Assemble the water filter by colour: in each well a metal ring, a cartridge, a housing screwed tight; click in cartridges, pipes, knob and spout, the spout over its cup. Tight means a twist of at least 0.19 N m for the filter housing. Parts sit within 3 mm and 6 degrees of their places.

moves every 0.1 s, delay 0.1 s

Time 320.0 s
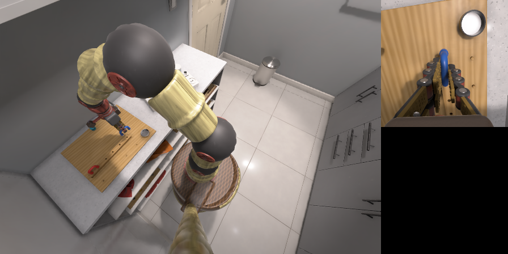C563 R407669339499600499577500436010e483537303

R533494545501503499500
R533494545501503499500
R533493545501504499500
R533493545501504499500
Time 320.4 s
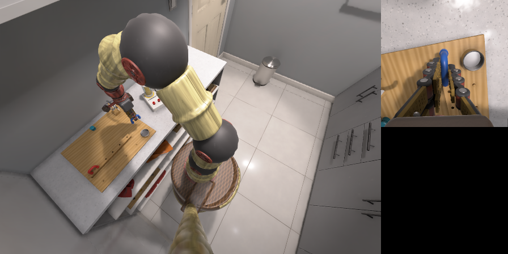C563 R420667357499600499573500432010e488536307

R533494545501504499500
R533495545501504500500
R532496545501503500500
R533497545501503499500
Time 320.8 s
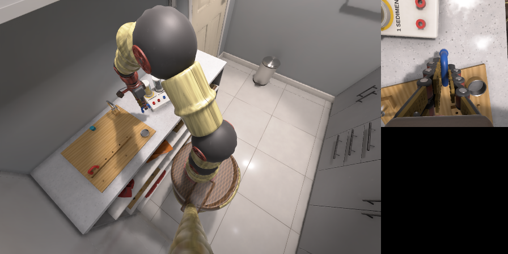C563 R433665376499600499569500427010e492536313

R533498545501504499500
R533499545501504499500
R532501544501504499500
R531502543501503499500
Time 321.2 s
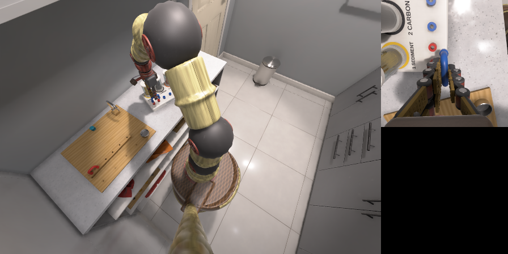C563 R446665394499600499565500424010e494538321

R528505538501503499500
R523508530
R513511518501501500500
R505511507501501500500
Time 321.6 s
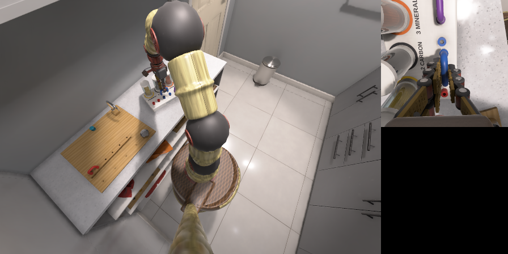C563 R457667410500600499562499421010e495542330

R501506500
R500501499
hold
hold
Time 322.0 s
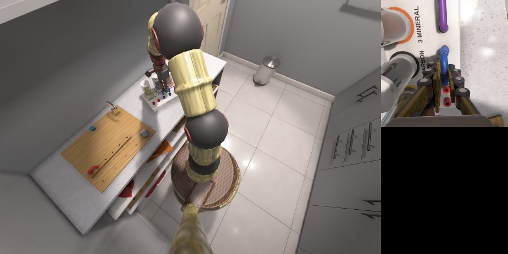C563 R458671412500600500561500421010e495543333

hold
hold
R499498497
hold
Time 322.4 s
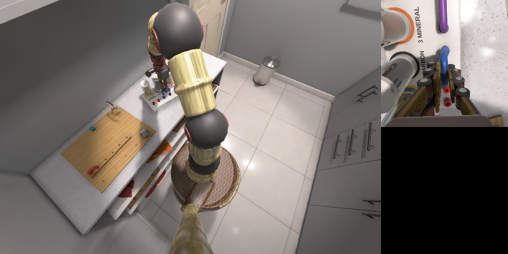C563 R458671412500600500561500421010e495543333

hold
hold
R500502498
R501505497
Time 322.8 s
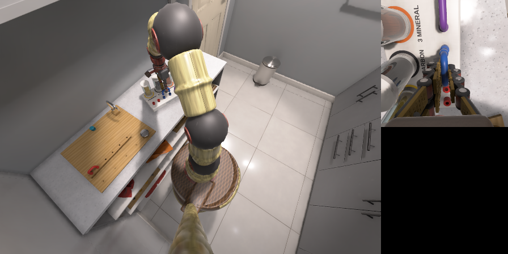C563 R458671412500600500561500421010e495543333

R501506497
R501504498501500500500
R500503499
R500503499
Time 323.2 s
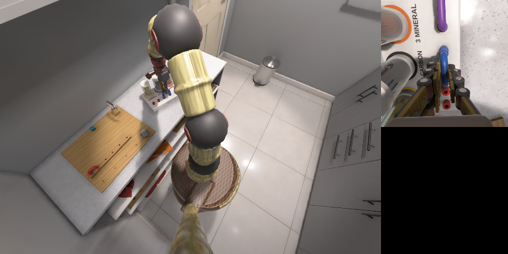C563 R458674412500600500561500421010e494544333

hold
hold
hold
R500502498
R500506498
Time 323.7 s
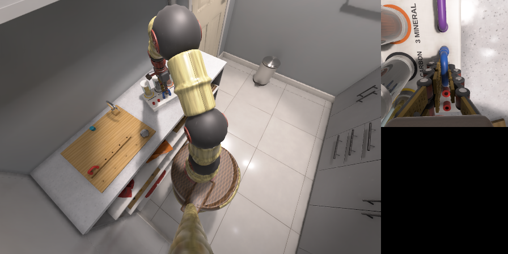C563 R458675412500600500561500421010e494544334

R500508499
R501509499
R501512499
R501516499
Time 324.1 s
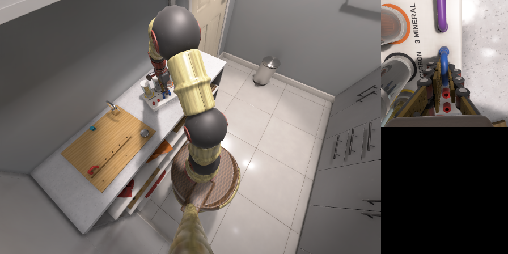C563 R458676412500600501561501421010e493545336

R501519498
R501522498499500499500
R501522498
R501521498
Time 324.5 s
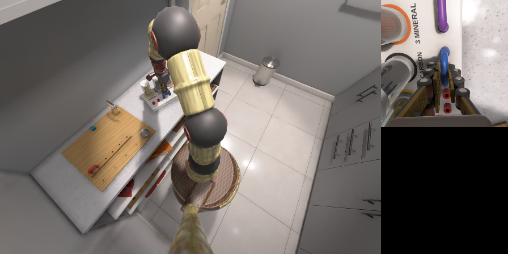C563 R457676414499600502561502421010e492545337

R500515498
R500509498
R500502498
R501497498
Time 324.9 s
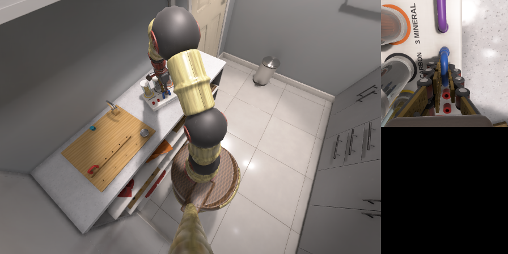C563 R457676413500600502561502421010e492545336

R501496498
hold
hold
R500498499499500500518
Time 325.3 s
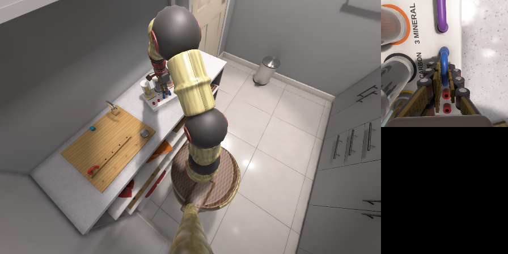C563 R458676412500600501561501421010e494545334

R500499499
hold
R500500499
hold
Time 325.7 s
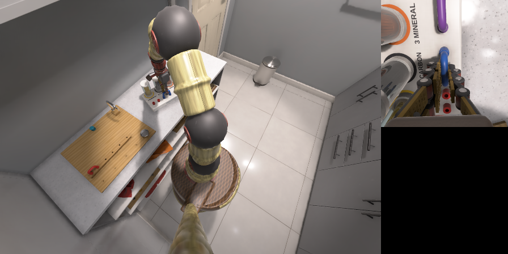C563 R458676412500600501561501421011e494545335

hold
hold
hold
hold
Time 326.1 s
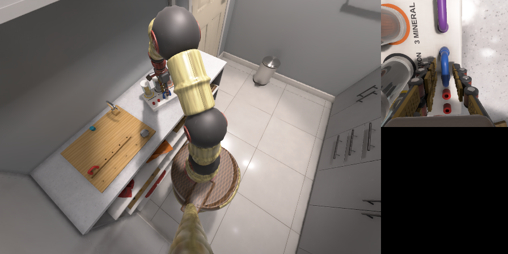C563 R458677412500600500561500421028e494545335

R500491498
R500483498
R500475498
R499474495500500500506
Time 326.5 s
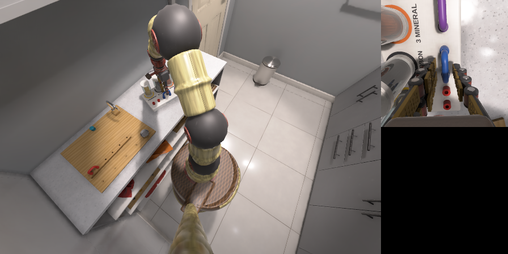C563 R458673412500600500561500421028e494544333

R492478487500499500500
R484485476500498500500
R475491465500497499500
R471496456500497499500
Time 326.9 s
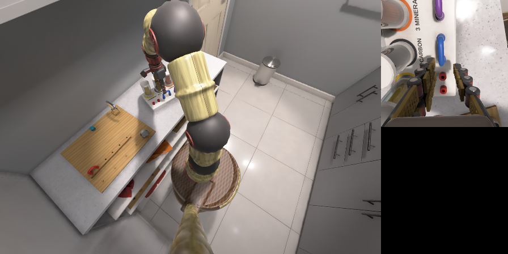C563 R453665405500600501562500422034e495540327

R468498453500497500500
R468499453500496501500
R468499453499496501500
R469500452499497500500
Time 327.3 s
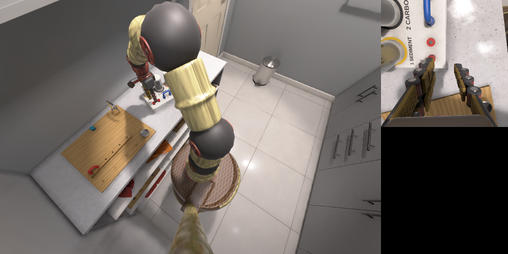C563 R440665387501600501566501425034e493537318

R468500453499497500500
R468500453499496501500
R468499453499496501500
R469499453499497501500
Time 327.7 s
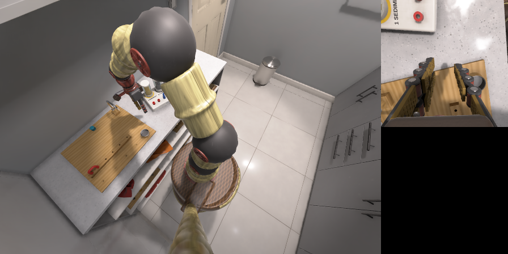C563 R427665367501600501570500429034e491536310

R468500453499497501500
R468500454499497501500
R468500454499496501500
R468499454499496501500
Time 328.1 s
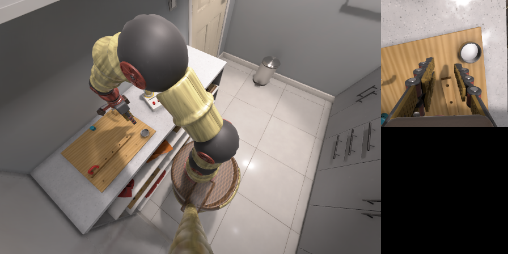C563 R414665348501600501573500432034e488536304

R468499454498497501500
R468499454498497501500
R468500454499497501500
R468500454499497501500
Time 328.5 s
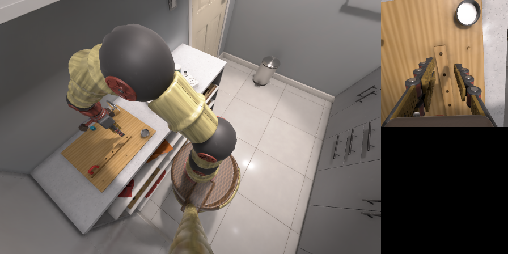C563 R401666329501600501576500436034e482537300

R468500454499497500500
R468499454499496500500
R468499454499496501500
R468499454499497501500
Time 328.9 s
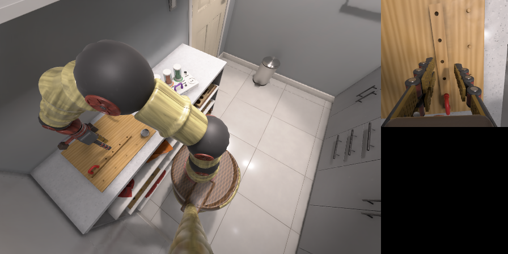C563 R387666309501600501580499439034e474539295

R468500455499497501500
R469501456499496501500
R472504460
R478507467499498501500
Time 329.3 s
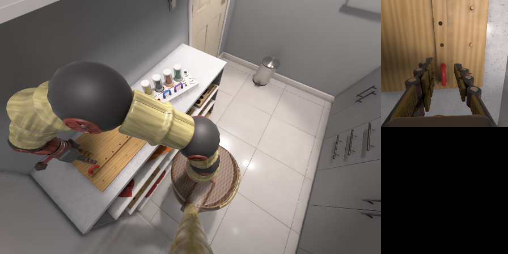C563 R374667291501600501583500443034e465543289

R487510480
R495510492499499501500
R500506499
R501501501
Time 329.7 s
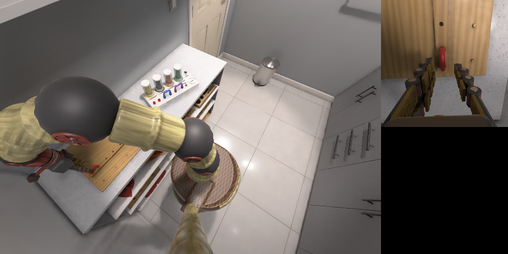C563 R369671283501600500583499445034e459546286

hold
hold
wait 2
R502498501
R503498502
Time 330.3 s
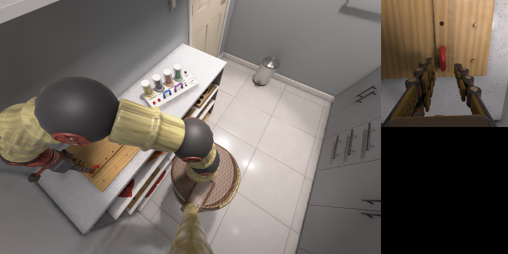C563 R369672283500600500583500445034e459547286

hold
hold
hold
R501505501
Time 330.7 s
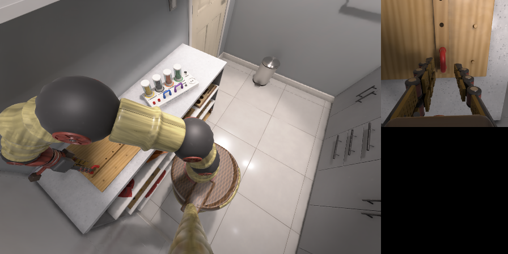C563 R369671284500600500583500445034e459546286

R500512501499501500500
R500520501
R500523501500501500466
R502521501
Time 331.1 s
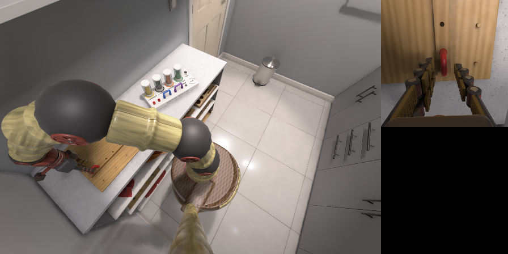C563 R369678284501600499583499444034e456549286

R502514500
hold
R502500500
hold
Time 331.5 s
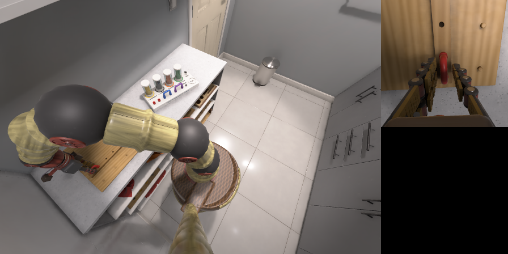C563 R369683284501600499583499444024e453551286

hold
hold
R502497500
R502491500
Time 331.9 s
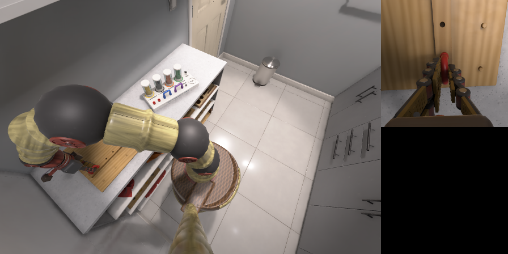C563 R369684284500600500583499444011e454551286

R502485500
R502482500
R502483500
R501489500
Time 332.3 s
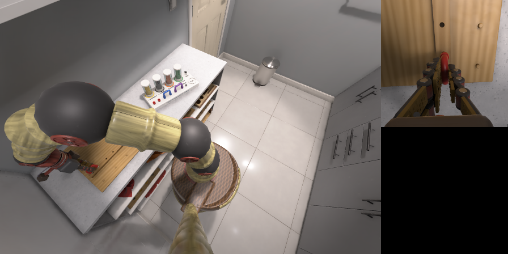C563 R369679284500600499583499444010e455549286

hold
hold
hold
R504493504
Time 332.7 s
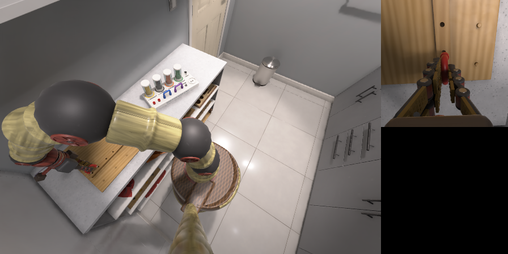C563 R369677284501600499583499444010e456549286

R507488510
R514485521500501501500
R521487531500503501500
R528490541500504500500
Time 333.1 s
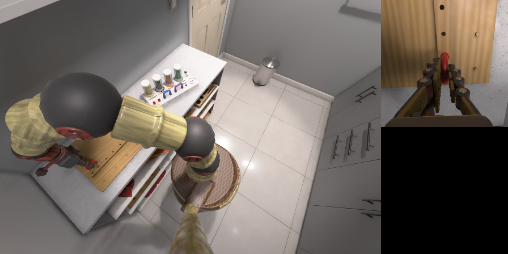C563 R373673290500600499582500443010e460546288

R530492545501504499500
R531493547501503500500
R531494547501503500500
R532493547501504500500
